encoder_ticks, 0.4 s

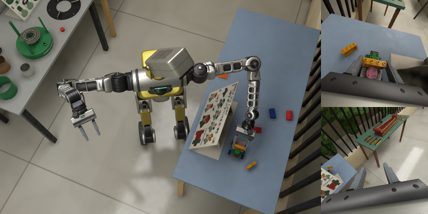R joints 134 95 -82 120 -75 81 12, 374 -355 490, 77 28 -57, 34 -94 0, 50. L joints 90 98 -123 105 -47 19 -65, 401 425 97, 65 -36 -67, -49 -87 0, 63. Torso joints 389. Base. Camera 924 -24 1914, -42 1 -91, 11 99 -4
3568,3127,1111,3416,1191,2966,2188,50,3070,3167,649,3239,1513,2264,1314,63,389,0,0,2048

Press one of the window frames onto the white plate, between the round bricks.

3568,3127,1110,3416,1191,2966,2188,50,3063,3163,654,3238,1500,2261,1326,53,389,0,0,2048
